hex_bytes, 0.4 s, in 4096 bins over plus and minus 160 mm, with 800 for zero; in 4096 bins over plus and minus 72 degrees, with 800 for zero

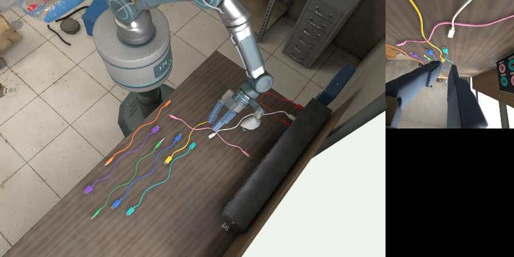R 100 962 407, -63 57 -52, 53 -17 -83, 19. Base. Camera 1067, 1 92 38, 100 -1 0

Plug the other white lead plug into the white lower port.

9247D38C98167E280EC8E800800800
